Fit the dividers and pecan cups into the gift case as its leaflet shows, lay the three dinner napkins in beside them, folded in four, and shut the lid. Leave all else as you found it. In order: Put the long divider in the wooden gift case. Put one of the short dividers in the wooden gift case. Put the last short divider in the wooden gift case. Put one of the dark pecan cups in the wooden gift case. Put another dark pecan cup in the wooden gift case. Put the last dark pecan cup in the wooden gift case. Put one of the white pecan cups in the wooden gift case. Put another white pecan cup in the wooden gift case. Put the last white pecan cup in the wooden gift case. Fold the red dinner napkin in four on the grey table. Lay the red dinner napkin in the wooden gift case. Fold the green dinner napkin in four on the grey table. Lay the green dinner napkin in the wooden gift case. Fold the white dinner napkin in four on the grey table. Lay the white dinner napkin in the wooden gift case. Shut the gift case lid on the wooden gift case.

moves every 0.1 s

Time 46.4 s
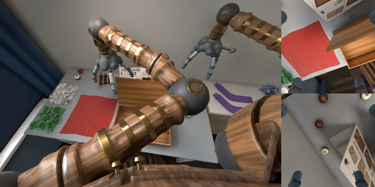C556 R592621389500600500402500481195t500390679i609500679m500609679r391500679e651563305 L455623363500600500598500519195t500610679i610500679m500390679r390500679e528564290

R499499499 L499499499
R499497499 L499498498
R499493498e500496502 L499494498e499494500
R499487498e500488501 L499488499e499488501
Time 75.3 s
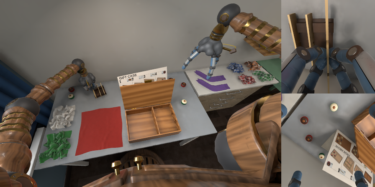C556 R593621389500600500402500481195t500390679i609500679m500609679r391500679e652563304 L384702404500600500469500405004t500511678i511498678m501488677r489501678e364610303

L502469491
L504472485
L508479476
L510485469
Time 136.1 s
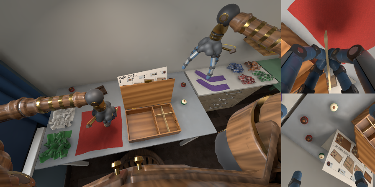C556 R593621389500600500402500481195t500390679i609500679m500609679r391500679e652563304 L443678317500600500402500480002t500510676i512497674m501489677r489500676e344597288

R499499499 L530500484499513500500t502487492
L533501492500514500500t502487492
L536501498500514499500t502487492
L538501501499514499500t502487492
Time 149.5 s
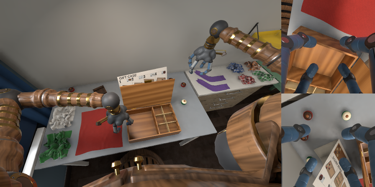C556 R600643401500600499418499443087t500442679i549500679m500549679r451500679e648574309 L461677313502600500402502519070t500545679i544500679m500455678r455500679e356597304

R503511506501493500500t500513500 L463498496500491501500
R503511506501493499500t500504499i492500498m500492498r508500498 L465498498499491501500
R503511506501493499500t500510496i482500494m500482494r518500494 L465498500499492501500
R503512506500492500500t500503499i497500499m500497499r503500499 L466498503500492501500
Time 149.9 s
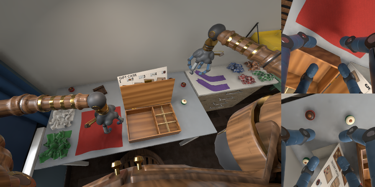C556 R601648405500600500425500434066t500454678i539500677m500539677r461500677e647576311 L445676313501600500400501506070t500545679i544500679m500455678r455500679e344592290

R504512506500492500500t500509498i493500498m500493498r507500498 L467499507500491501500
R504512506501493500500t500498502i510500503m500510503r490500503 L468499512500490501500
R503512507501493500500 L469500516500490500500e487489480
R502512507501493500500 L469500518500491500500
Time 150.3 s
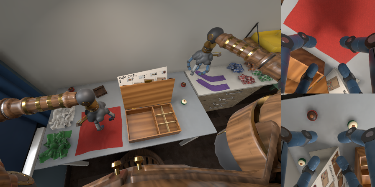C556 R604654409500600500434500425066t500456678i542500678m500542678r458500678e646579313 L431676318500600500400500491070t500545679i544500679m500455678r455500679e336588279

R502512507501493499500 L469500519500491500500
R503513506500493499500 L470501519500490500500
R502513507500494500500 L470501519500490501500
R502513508501496500500 L470500519501491501500
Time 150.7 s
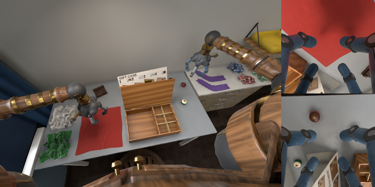C556 R605661412500600499442499419070t500455679i545500679m500545679r455500679e643582315 L418676327500600499403500476070t500545679i544500679m500455678r455500679e332586271

R502514509e492505510 L470500519501491500500
R501515508e491505511 L469501519500490500500
R500515508e490507512 L470501520500490500500
R500516509 L470500520501490500500
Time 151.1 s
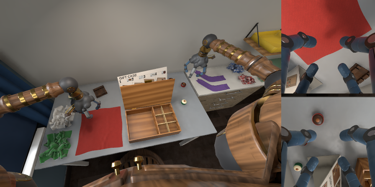C556 R606667416500600500443500418070t500455679i545500679m500545679r455500679e640584319 L406677335500600499407500464070t500545679i544500679m500455678r455500679e330585267

R501516510 L470500519501490500500
R500516510 L470500519501491501500
R500516509 L470500519500491501500
R501516508 L470501519500490500500e500498502
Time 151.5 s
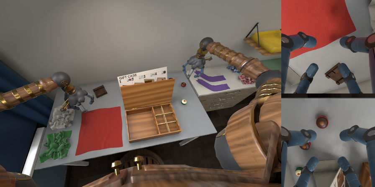C556 R606675421500600500443500418070t500455679i545500679m500545679r455500679e636588322 L393677345500600500413500451070t500545679i544500679m500455678r455500679e329584264

R500516508 L470501519501490500500
R499517508 L470500519501491501500
R500518507 L470500519501491501500
R500518505e488507510 L471500520501490500500
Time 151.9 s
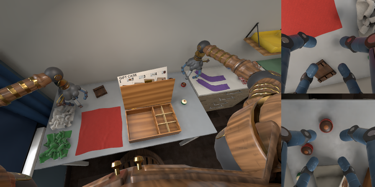C556 R606684425500600500443500418070t500455679i545500679m500545679r455500679e632592326 L378677355500600500422500437070t500545679i544500679m500455678r455500679e330584265

R501518503 L471500520501490500500
R500518502 L471500519500490501500
R500518501 L471500519500491501500e504499512
R500517501 L473500518501492501500e504499512
